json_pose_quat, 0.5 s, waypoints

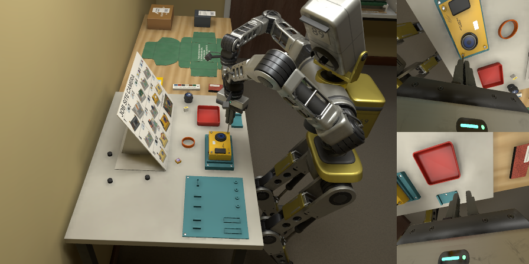R 360 -271 123, 0 0 -100, 0 -100 0, 16. L 351 -45 122, 0 -1 -100, 83 -56 1, 2. Base. Camera 476 947 942, 0 -75 -67, -100 -3 4
{"right": {"position": [0.360, -0.271, 0.123], "rotation": [0.002, -1.000, -0.002, -0.001], "gripper": 0.016}, "left": {"position": [0.351, -0.045, 0.122], "rotation": [0.004, 0.882, 0.472, 0.001], "gripper": 0.002}, "base": [0.000, 0.000, 0.000]}

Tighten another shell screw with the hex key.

{"left": {"position": [0.351, -0.045, 0.113], "rotation": [0.002, 0.893, 0.450, 0.001], "gripper": 0.000}}
